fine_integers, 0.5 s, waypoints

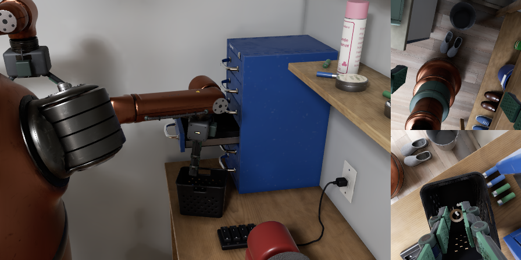R 598 -480 161, 6 12 -99, 96 -29 3, 21. L 506 -65 408, 0 0 -100, 0 -100 0, 138. Camera -489 -337 823, 89 -12 -44, -14 -99 -2
59812,-48016,16117,-24694,-18398,-1860,2065,50639,-6539,40797,-31413,-11,2,13800

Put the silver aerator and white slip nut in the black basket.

60635,-46401,5603,-24741,-18470,-1793,1478,50646,-6531,40785,-31414,-11,1,13800
